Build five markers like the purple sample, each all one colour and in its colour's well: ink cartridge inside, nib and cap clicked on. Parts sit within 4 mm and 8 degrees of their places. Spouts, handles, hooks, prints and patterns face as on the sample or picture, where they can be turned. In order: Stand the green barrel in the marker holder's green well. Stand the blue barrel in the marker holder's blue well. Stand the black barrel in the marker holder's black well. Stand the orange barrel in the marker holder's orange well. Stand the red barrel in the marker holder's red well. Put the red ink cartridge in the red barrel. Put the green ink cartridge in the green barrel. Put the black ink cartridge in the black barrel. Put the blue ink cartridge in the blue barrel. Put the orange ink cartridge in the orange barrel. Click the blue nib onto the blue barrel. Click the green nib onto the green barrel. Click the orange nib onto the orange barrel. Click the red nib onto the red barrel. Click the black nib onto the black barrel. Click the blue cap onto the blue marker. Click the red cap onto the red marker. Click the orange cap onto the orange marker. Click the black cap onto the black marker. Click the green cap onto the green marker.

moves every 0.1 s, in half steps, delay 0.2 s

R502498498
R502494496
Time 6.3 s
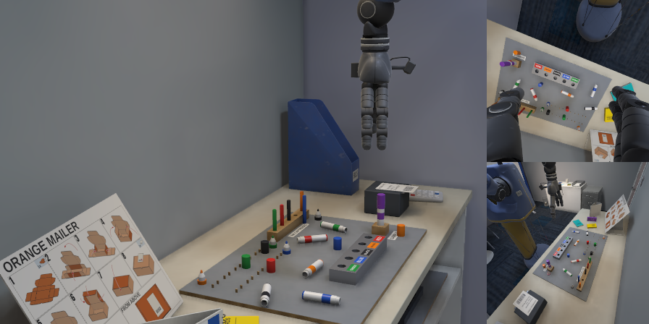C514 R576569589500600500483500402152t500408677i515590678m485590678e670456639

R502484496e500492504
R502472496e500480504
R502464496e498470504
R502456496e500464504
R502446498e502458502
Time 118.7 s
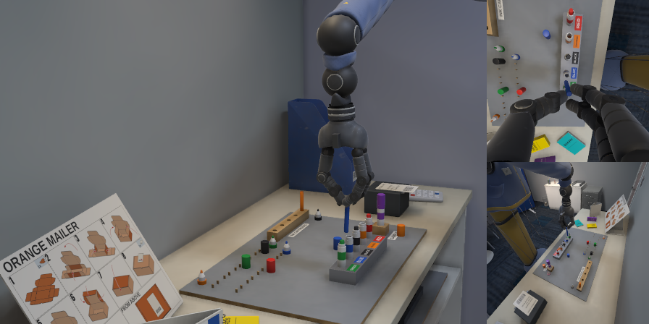C514 R561607590506600499589494455000t500488676i515513679m485507676e607478676

R504500500
R508502504
R509504511
R509504513500500498500
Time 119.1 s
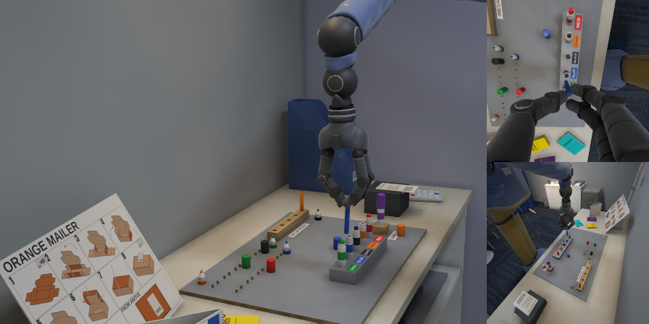C514 R562607591506600498589494455000t500488676i515513679m485507676e608479677

R508504508
R504504502
R502504498
R502502496
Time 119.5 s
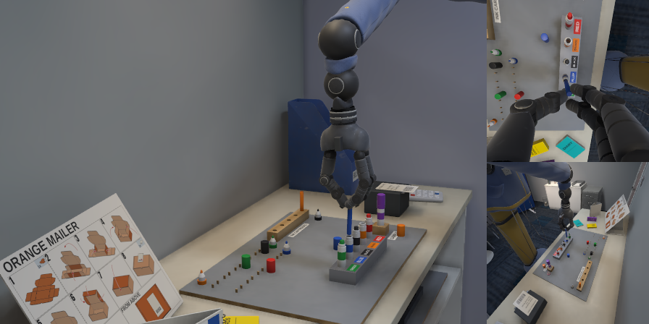C514 R563609593507600498589493455000t500488676i515513679m485507676e610480678

R502502496
R502504498
R502508498
R502508498
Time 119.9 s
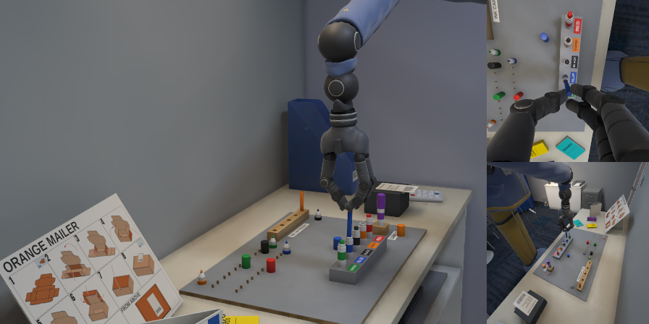C514 R563610593507600498589493455000t500488676i515513679m485507676e609481678

hold
hold
hold
R500508496502500498500
R498522498
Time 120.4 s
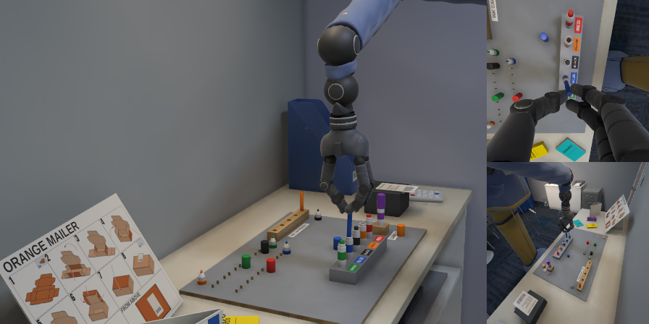C514 R563612593507600498589493455000t500488676i515513679m485507676e609481678

R498536498500500498500e490522493
R500542498500500498500e488522491
R502544498
R502540498
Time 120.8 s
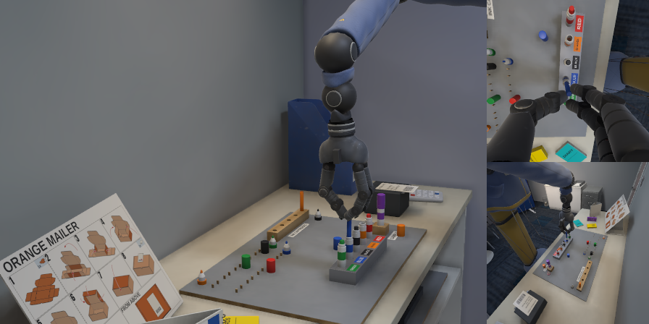C514 R562618593509600499589492455000t500488676i515513679m485507676e606485676

R502530498
R502518496t500503499i500495498
R502510496t500501499i500498499
Rt500499500i500501500m500501500
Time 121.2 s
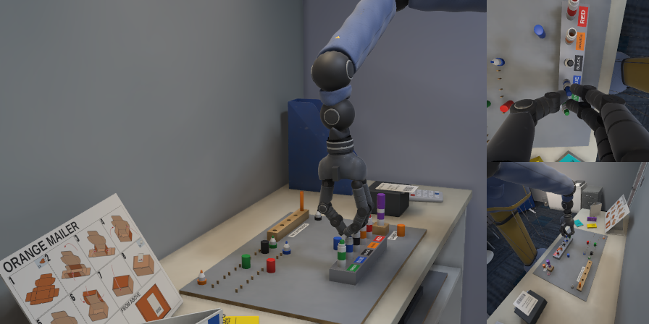C514 R563626594509600499589491455000t500488676i515513679m485507676e604490675

Rt500498500i500502500m500503500
Rt500497500i500503500m500504500
R502498498t500496500i500504500m500505500
Rt500492500i500507499m500509501
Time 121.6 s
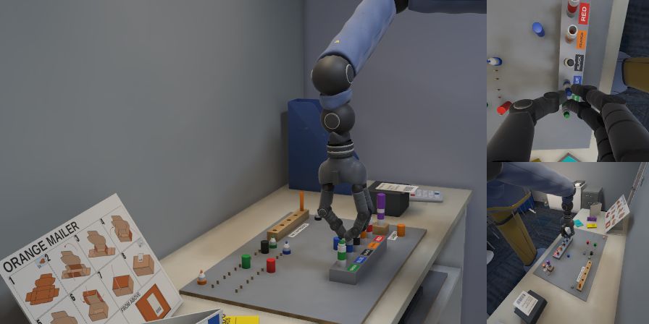C514 R563627593509600499589492455002t500486677i515515679m485508676e604490675

Ri500505500m500509502
Ri500503500
Rm500504501
R502492498
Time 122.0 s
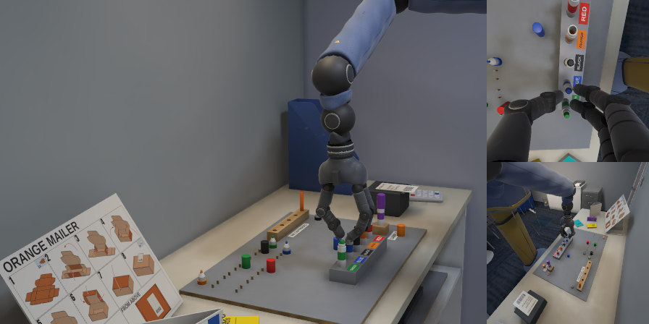C514 R563627593509600499589492455015t500480677i515520678m485516677e604490675

R502480498
R500466504500502500500t500501500i500499500
R497454518500506500500
R492456542500512500500e538474530
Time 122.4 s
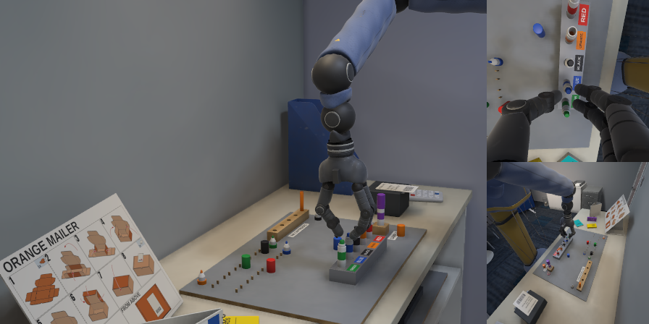C514 R563625594509600499589492455019t500478677i515521679m485520678e606488676

R486472569502518502500e552484541
R481488591502524502500e560496545
R479496603500528500500e564504545
R476498609502530502500e562506541
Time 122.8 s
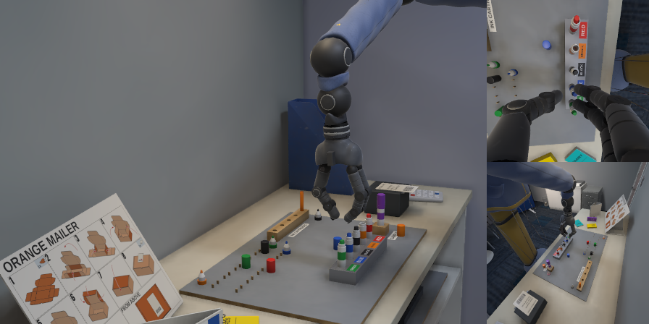C514 R560618606508600498583493445018t500479677i515520678m485520678e616485684

R476498609502530502500e556508535
R476496609502530502500e554508533
R478496609502530502500e551508529
R478498609502530502500e545508524
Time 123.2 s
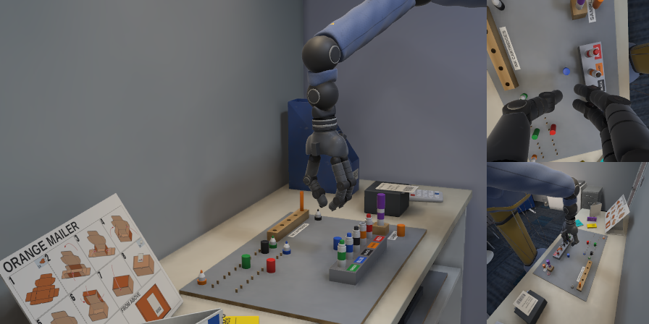C514 R555618630506600496569493428018t500479677i515520678m485520678e629485692

R476498609502530502500e537510520
R476496609502530502500e531506516
R476496609502530502500
R476496609502530502500
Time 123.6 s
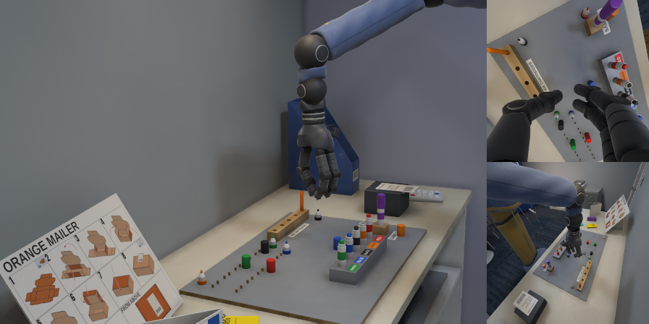C514 R551618652505600495553494415018t500479677i515520678m485520678e637486695

R478494607502530502500
R481498601502528502500e508506504
R482504585502524502500
R487510561502518502500
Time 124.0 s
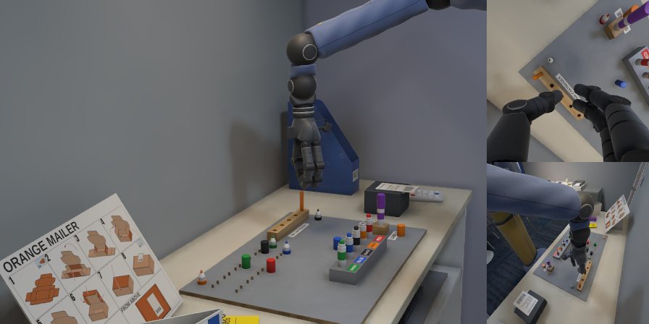C514 R545618679503600494530494405018t500479677i515520678m485520678e642488698

R494518532502510502500
R497518512
hold
hold
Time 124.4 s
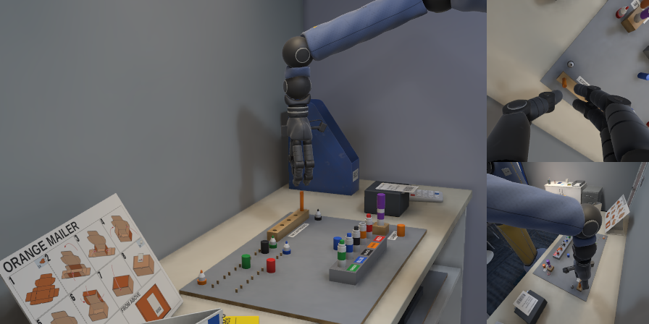C514 R543622692501600494519494402018t500479677i515520678m485520678e642491698

R502496496
hold
R502502498
R504510500
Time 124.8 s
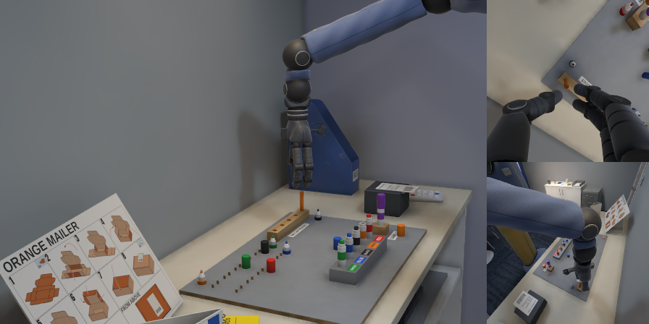C514 R543622692501600495519495402018t500479677i515520678m485520678e642491698

R504518500
R504524498
R502524498t500501500i500498500
R502520498t500504499i500496499m500497500
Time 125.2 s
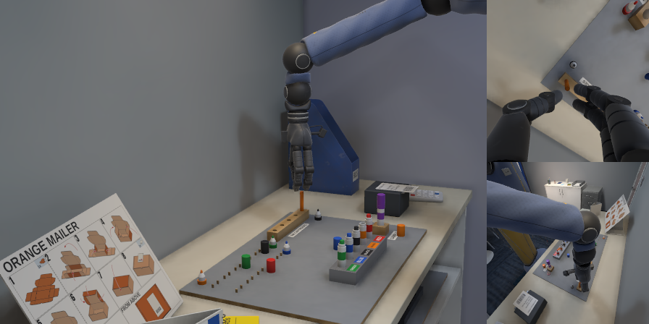C514 R543626692501600495519495402018t500479677i515520678m485520678e641493698

R502512498t500505500i500494500m500495500
R502506498t500505500i500494500
Rt500504500i500495500m500495500
Rt500504500i500494500m500495500
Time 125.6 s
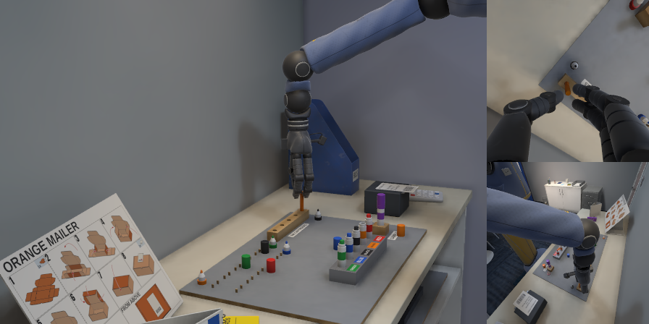C514 R543630692501600495519495402012t500482676i515517678m485518678e640494697

Rt500504500i500494500m500495500
Rt500499500i500500499m500495500
Ri500500499m500495500
Rt500503499i500496499m500499500
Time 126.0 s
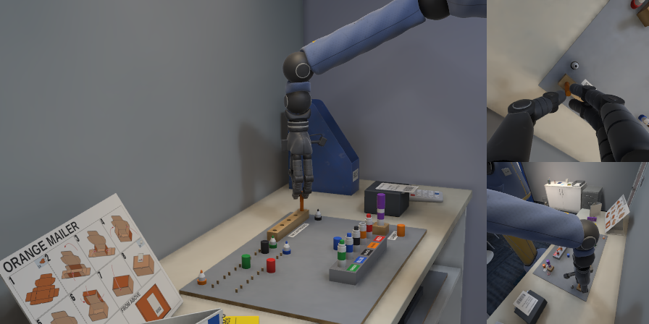C514 R543631692501600495519495402003t500486677i515512679m485512678e640495697

Rt500507498i500493499m500499499
Rt500508497i500493498m500498498
Ri500493497
Rt500506498i500492497
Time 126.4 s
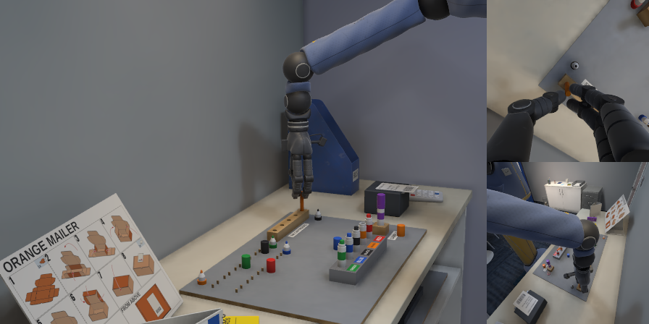C514 R543631692501600495519495402001t500487676i515511679m485508678e640495697

hold
R502492498
R502480498
R502460496e498484498
